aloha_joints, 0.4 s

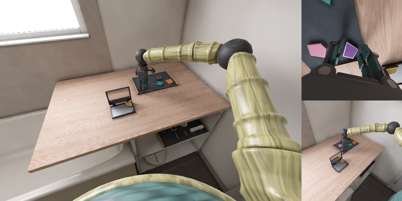R joints 104 24 65 79 107 74 -18, 871 -64 44, 0 0 -100, -93 37 0, 49. Torso joints 548. Camera 132 -12 601, 71 -10 -69, -14 -99 0
[1.813, 0.412, 1.134, 1.384, 1.860, 1.294, -0.309, 0.44, 0.548]

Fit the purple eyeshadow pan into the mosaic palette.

[1.802, 0.411, 1.128, 1.386, 1.852, 1.279, -0.307, 0.44, 0.548]
